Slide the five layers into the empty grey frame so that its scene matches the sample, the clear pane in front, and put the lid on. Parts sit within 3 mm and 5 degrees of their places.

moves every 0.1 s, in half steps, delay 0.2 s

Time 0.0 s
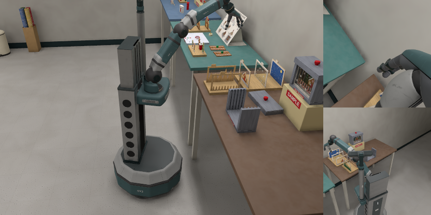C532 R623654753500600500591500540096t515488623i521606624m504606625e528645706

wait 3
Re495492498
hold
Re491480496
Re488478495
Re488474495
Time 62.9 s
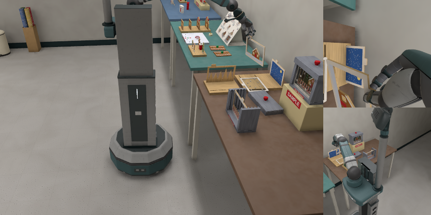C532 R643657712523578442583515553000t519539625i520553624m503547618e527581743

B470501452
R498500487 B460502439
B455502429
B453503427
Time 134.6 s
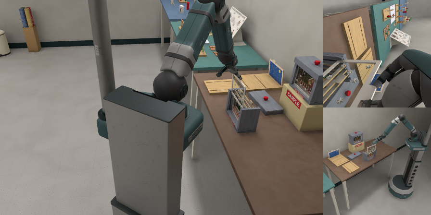C532 R598669591565576506489501599015t515526624i515567625m506545563e539558515

R506542501
R506550501
R505556498
R504562497
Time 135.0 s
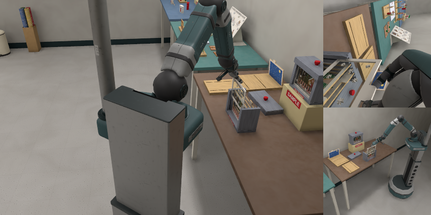C532 R600677591565576506491500600015t514526624i515567625m506545563e542563518

R503562499500500500500
R503562499
R501558498
R500550500
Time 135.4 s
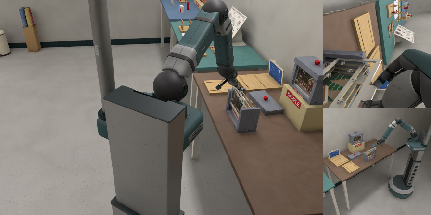C532 R600690591565576506491500600015t514526624i515567625m506545563e546573523

R500538500t503510497i501493498
R500522500
R499518497t501493504i498511506m500499511
Rt501494504i498510506
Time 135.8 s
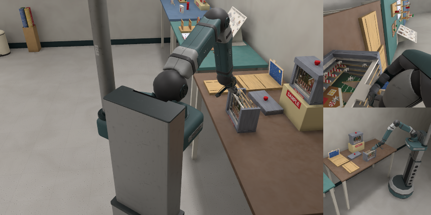C532 R601697591565576506491499600000t514541620i518550620m506545563e548578525

R503502504500500500500t501497503i498509505
R503504504t501503501i499507504
Rt500505500i499503502m500500501
Rt500505500i500498501
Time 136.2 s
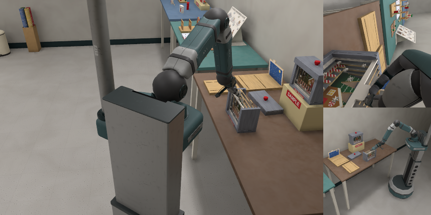C532 R601697591566575507491499600000t515536624i516554624m506544574e548578525

Rt501505500i500498501
R500498500i501496500
R500486500t501504499i501496499
R500468500t501513495i502487495m500500498
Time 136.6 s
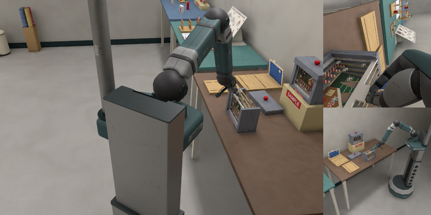C532 R601697591566575507491499600000t515541625i516555626m506544574e548578525

R500442500t502521491i503480491m500500497
R500432500t503523489i504478489m500500497
R500444500t503522490m500500497
R502466501i503478489m500500497
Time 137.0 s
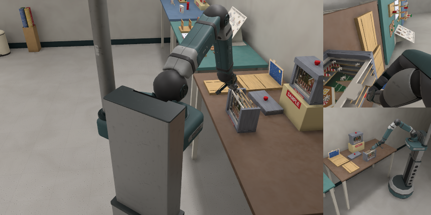C532 R601689591566575507491499600000t514544624i518552625m506544572e545570522

R503486499m500500497
Rm500500497
Rt504515493i503484493m500500497
R500500500t503507497i502492497m500500497
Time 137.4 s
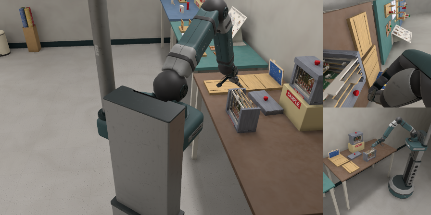C532 R601683591565575507491499600000t513544623i517552625m506544568e544567520

Rt502504498i501496499
Rt501495501i500509503m500498507
Rt500474503i500523504m499503531
Rt499460503i500543500m498533555
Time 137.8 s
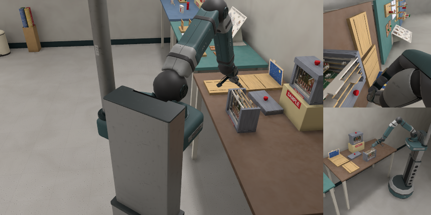C532 R601683591565575507491499600000t514542624i517555626m506543567e544567520

Rt501457500i504543497m497558550
Rt502469497m499552527
Rt501480496i504517496
Rm500516499
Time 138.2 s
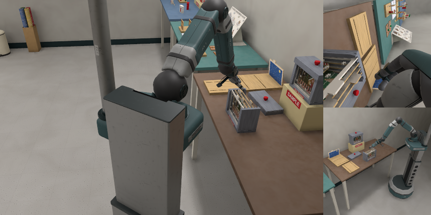C532 R601683591565575507491499600083t515497626i520599626m504591626e544567520

Ri501503499
Rt500506501i500494502m500495500
R509500500502506505500t500517501i500484501m500488500
R521502499506512510500t500516501i500486501m500488500
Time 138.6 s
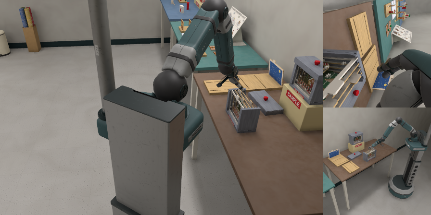C532 R601683591565575507491499600096t515489623i521605624m504603625e544567520

R544504497511524519500t500512500i500491499m500488500
R563504494517534526500t500513500i500491499m500488500
R579504493522542533500t500514500i500489500m500488500
R587506490526548534500t500513500i500488500m500488500
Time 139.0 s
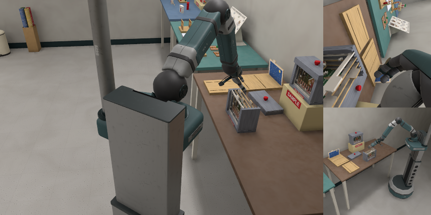C532 R609684591556583503507492599065t515507624i521588625m504586625e548569519

R592506488526550534500t500510500i500488500m500488500
R592508484527550533500t500508500i500488500m500490500
R594508480529550532500t501503500i500497500m500499500
R594508479529550532500t500501500i500497500m500497500
